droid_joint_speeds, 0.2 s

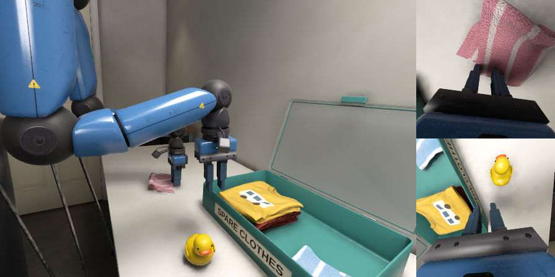R joints -1 -10 119 0 -105 -79, 383 -212 942, 7 0 -100, -98 18 -7, 22. L joints -15 -1 84 0 -83 10, 409 124 797, 0 -1 -100, 9 100 -1, 28. Torso joints 793. Base. Camera 120 -599 1169, 50 83 -22, 86 -50 6

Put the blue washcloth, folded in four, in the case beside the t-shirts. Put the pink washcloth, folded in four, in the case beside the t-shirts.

[0.00, 0.01, -0.01, 0.00, 0.00, 0.00, 0.76, 0.00, 0.01, -0.06, -0.01, 0.04, 0.00, 0.74, 0.000, 0.000, 0.000, 0.00]
